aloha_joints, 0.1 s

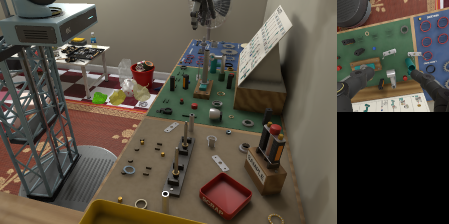R joints -47 41 -17 95 15 47 -43, 633 412 1051, -1 -1 -100, 38 93 -1, 73, tips 0 -50 177, 30 124 157, 0 47 178, -30 125 157. Torso joints 621. Base. Camera 634 -916 1359, -10 84 -54, 99 12 0
[-0.829, 0.709, -0.289, 1.660, 0.254, 0.824, -0.753, 0.48, 0.000, -0.050, 0.177, 0.030, 0.124, 0.157, 0.000, 0.047, 0.178, -0.030, 0.125, 0.157, 0.621, 0.000, 0.000, 0.000]

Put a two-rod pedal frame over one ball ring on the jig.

[-0.811, 0.833, -0.252, 1.554, 0.265, 0.791, -0.756, 0.47, 0.000, -0.049, 0.176, 0.030, 0.124, 0.157, 0.000, 0.046, 0.178, -0.030, 0.125, 0.157, 0.621, 0.000, 0.000, 0.000]
